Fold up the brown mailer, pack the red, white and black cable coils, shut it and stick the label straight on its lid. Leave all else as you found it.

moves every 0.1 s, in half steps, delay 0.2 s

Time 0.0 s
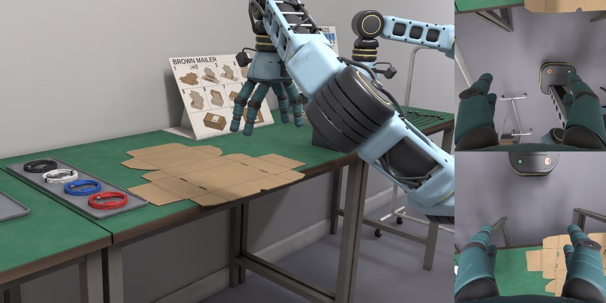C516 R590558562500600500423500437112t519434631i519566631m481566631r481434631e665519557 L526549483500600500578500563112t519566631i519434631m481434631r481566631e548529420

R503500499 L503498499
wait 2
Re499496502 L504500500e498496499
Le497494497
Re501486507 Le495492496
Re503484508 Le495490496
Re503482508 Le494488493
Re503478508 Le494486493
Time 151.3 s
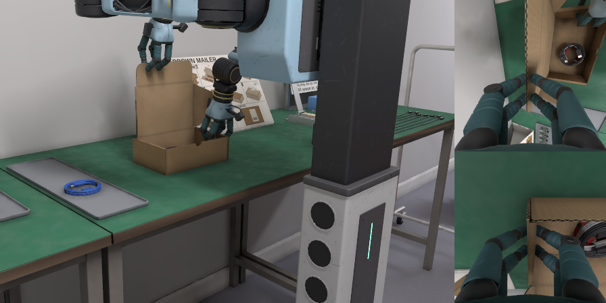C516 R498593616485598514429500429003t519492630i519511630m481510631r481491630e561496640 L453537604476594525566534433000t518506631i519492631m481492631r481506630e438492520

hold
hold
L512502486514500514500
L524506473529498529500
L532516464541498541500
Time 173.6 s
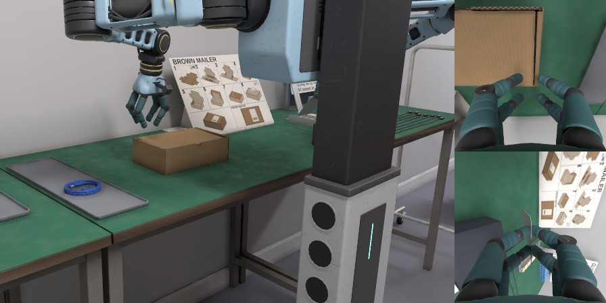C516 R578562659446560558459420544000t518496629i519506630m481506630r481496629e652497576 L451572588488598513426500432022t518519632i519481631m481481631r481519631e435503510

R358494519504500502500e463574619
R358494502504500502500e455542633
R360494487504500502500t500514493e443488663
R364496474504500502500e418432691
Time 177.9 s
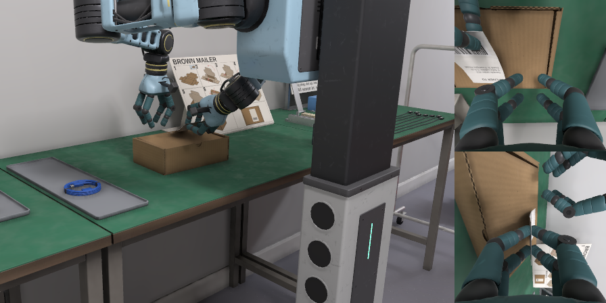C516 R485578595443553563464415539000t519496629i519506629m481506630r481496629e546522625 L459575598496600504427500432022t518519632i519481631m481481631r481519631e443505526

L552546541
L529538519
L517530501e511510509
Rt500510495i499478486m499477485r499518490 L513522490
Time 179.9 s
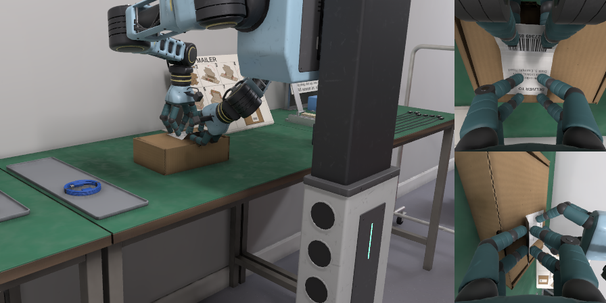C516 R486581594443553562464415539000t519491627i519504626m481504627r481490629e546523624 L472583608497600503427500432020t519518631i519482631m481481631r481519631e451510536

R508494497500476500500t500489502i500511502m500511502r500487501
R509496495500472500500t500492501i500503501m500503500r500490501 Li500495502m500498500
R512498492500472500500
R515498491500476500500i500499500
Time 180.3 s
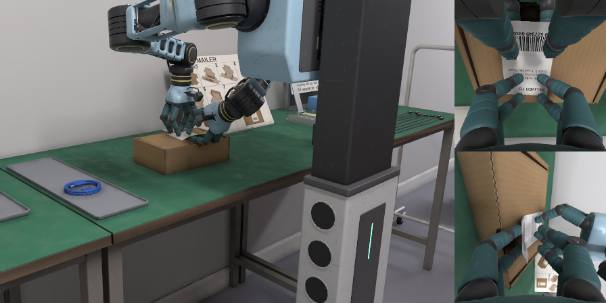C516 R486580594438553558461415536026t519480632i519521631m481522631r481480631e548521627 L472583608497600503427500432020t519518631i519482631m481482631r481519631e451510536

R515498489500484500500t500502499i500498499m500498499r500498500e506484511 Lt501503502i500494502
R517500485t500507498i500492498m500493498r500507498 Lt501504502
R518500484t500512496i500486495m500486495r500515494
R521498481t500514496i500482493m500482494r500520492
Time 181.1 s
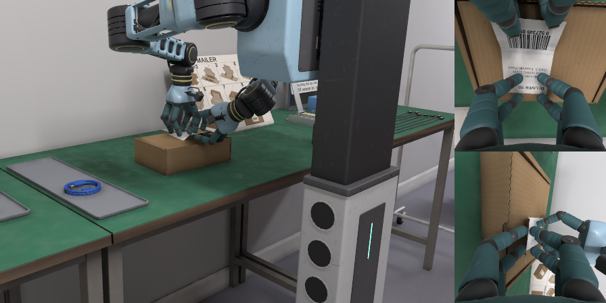C516 R489580590430552549457415530014t519483630i519514629m481514629r481479632e549519629 L473583608498600502427500432021t520518631i519481631m481480631r481519631e451510536

hold
Rm500501500r500500497
Rr500501497 Lt499505502
hold
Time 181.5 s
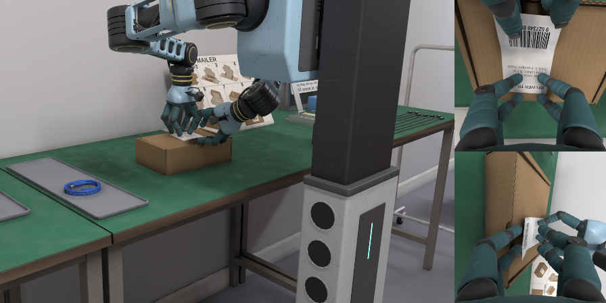C516 R490579589430552549457415530024t519480631i519520630m481520631r481478632e549520628 L473583608498600503427500432022t519519631i519481631m481481631r481519631e451510536

Rr500501500 Lt499505502
Rr500501501
R497502501
R495502502
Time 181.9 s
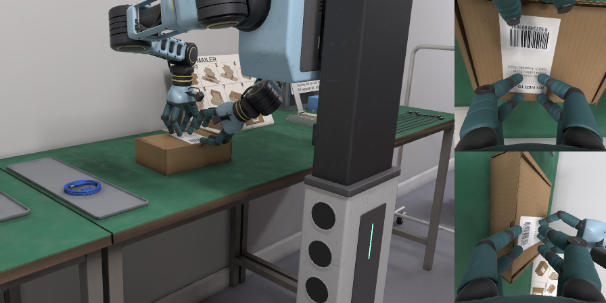C516 R492579588431553549457415531024t519480631i519520631m481520631r481479630e549520628 L473583608498600503427500432022t519519631i519481631m481481631r481519631e451510536

hold
R497502501
hold
hold
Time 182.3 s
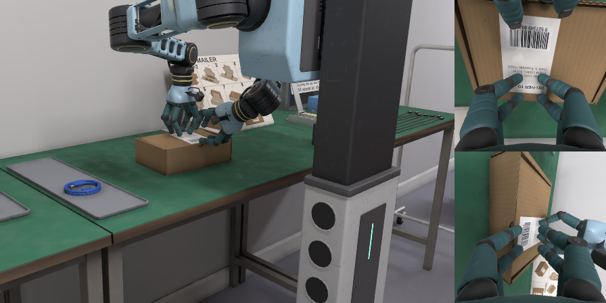C516 R491579588431553549457415531024t519480631i519520631m481520631r481480631e549520628 L473583608498600503427500432022t519519631i519481631m481481631r481519631e451510536

R533486505494504493500t500492500i500508500m500508500r500492500e513488516 L501514498500506500500t499506502
R564472513489506485500t500482500i500518500m500518500r500482500e533476531 L505512498500510500500
R575466533482504475500e564454555 L513510495502510501500
R565470557479498467500t500489500i500512500e593430569 L521510487
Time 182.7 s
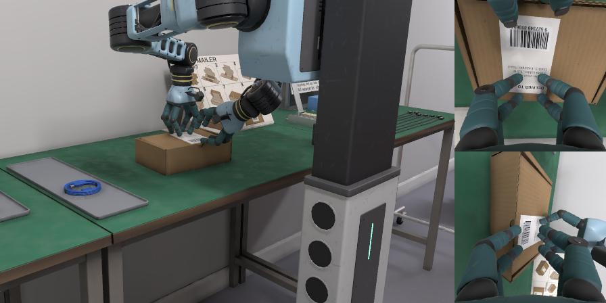C516 R495578589433556549455417533037t519473631i519526631m481526631r481474631e551519630 L473583608498600502426500433023t519519631i519481631m481481631r481520631e452510536

R542474587474492463500e619400573 L534510471t499505501
R526474610473488461500 L543510453t500503501i500496501
R536474628472486458500 L548510442
R552474630473484461500 L547510439t500500501i500498500
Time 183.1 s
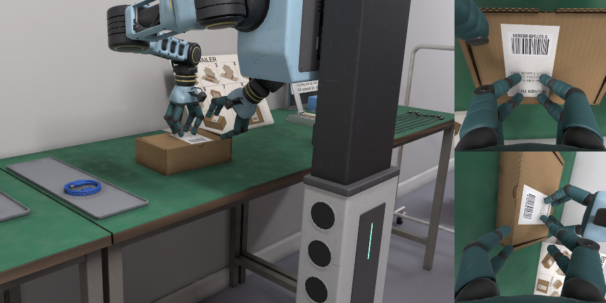C516 R503574601445574539439432541059t519462631i519538631m481538631r481462631e567505641 L477583605498600503424500435029t517523632i519478632m481481631r481519631e450510535

R547478595478488474500 L546510448500500500500t501500501i500499500
R530484554 L543510459t501499500i500501500
L534510480i500503499
L520508504t501499500i500504499
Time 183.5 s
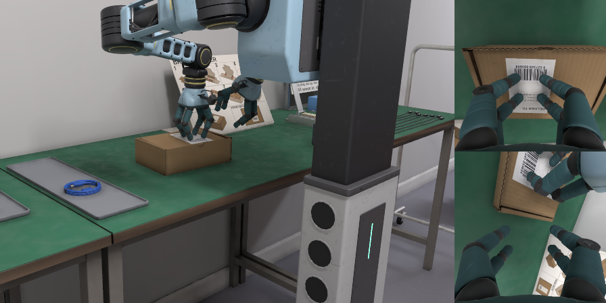C516 R511571618456586526425449543060t519462631i519538631m481538631r481462631e591493644 L485583597497600503424500435029t517521632i519477632m481481631r481519631e448510532

L492508529t502499500
L468506552t502497500
L448506567
L439504570t500497500e524496530
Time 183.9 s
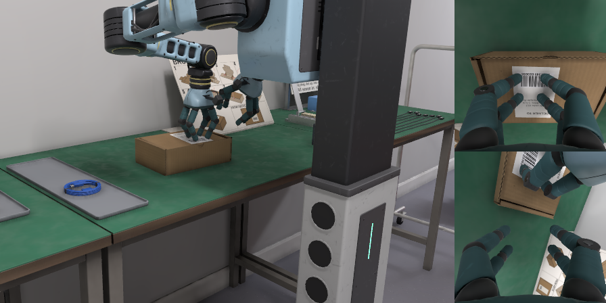C516 R511571618457587525425450543060t519462631i519538631m481538631r481462631e593493644 L485584600497600502424499435025t519521631i519480631m481481631r481519631e450511534

L438506544
L443506513
L456506486t499501500
L474508468t499503500
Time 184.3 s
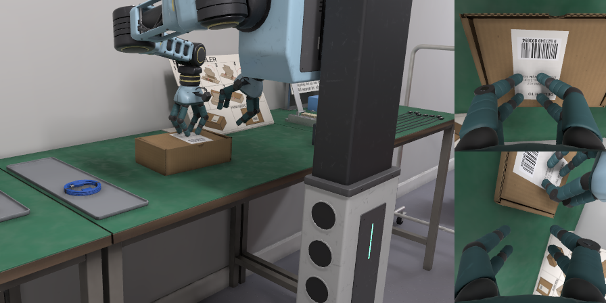C516 R511571619457587525425450543060t519462631i519538631m481538631r481462631e593493644 L477583609498600502424500435019t520516631i519481631m481481631r481518631e453510537

L504508450
L531508435t499503501
L551508424t499503501r500502501
L558508422
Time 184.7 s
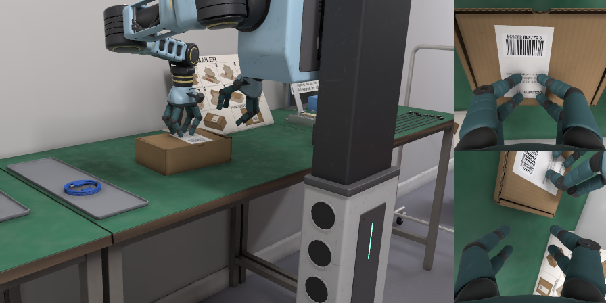C516 R511571619457587525425450543060t519462631i519538631m481538631r481462631e592493644 L475583603498600504424500435021t519518630i519481631m481481631r481518631e448510532

L544508440t500503501r500502501e486498481
Li500500501e493498491
Lt501502501
Lr500501500
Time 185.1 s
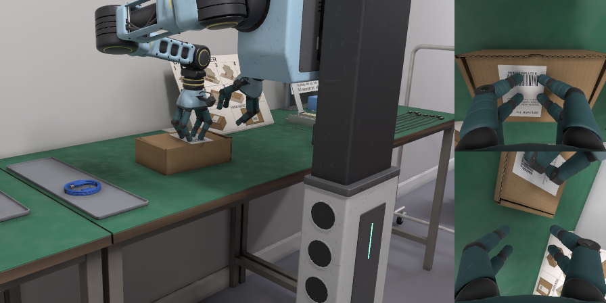C516 R511571619457587525425450543060t519462631i519538631m481538631r481462631e593493644 L483584594497600504424500435022t518519631i519481631m481481631r481519631e446510529

hold
Li500499500
hold
hold
R502498494 L500506494
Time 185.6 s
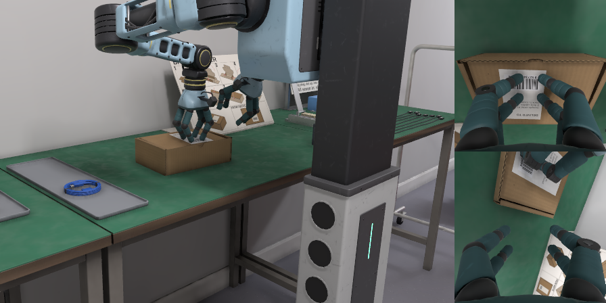C516 R511571619457587525425450543060t519462631i519538631m481538631r481462631e593493644 L483584593497600503424500435022t518519631i519482631m481481631r481519631e445509529

R503498493 Lt501501501i500499500
hold
hold
hold
hold
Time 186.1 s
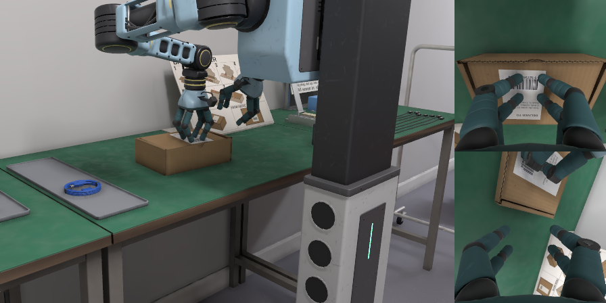C516 R511571618457587525425450543060t519462631i519538631m481538631r481462631e593493644 L483584593497600503424500435022t519519631i519481631m481481631r481519631e446509529

L491474481502500501500t501514501i500488500m500490500r500512500
L480442464505500504500t501526499i500477499m500481500r500524499
L457428443510500508500t500522499i500481500r500519500
L440434425513500510500t499509499i500489500r500510500
L426448413513500510500t499499500i500497500r500502500
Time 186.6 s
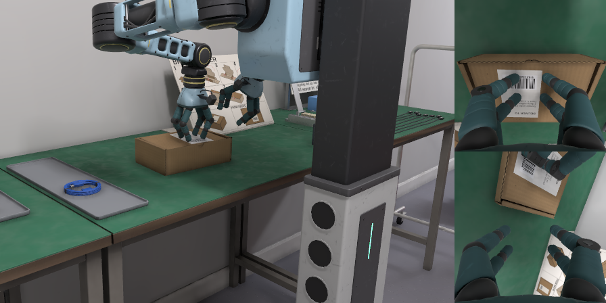C516 R511571618457587525425450543060t519462631i519538631m481538631r481462631e593493644 L480577589496600505424500435059t519540631i519464631m481467631r481536631e442506524

L422460407511500509500
L421468402508500508500
R501498498 L423474399504500506500t500499500e477470369
L425480395502500505500t500499500
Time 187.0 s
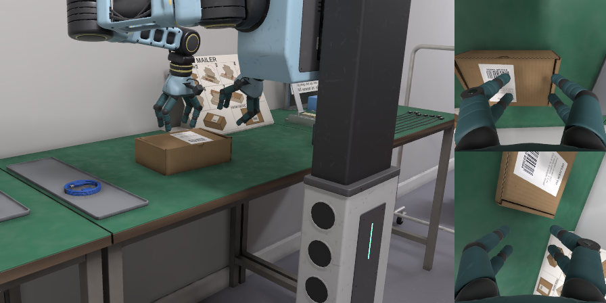C516 R511571618457587525425450543060t519462631i519538631m481538631r481462631e593493644 L468570576491599512424501436062t518539631i519462631m481462631r481538631e434501505

L430484397
L450490423
L474496454499500502500
L491498481
